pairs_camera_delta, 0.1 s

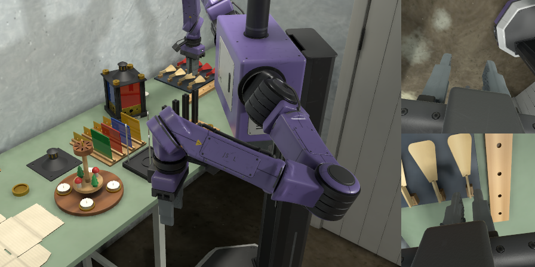R -35 -263 2031, -2 84 55, 79 34 -50, 16. L -63 167 1041, -2 83 55, 29 -52 80, 46. Base. Camera 986, 2 -83 -55

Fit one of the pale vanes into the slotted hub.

R: position x=+1 y=+14 z=+11 rotation rx=+0.4 ry=+0.0 rz=+0.3 | L: position x=+0 y=+1 z=-1 | base forward=+0 left=+0 turn_left=+0.0
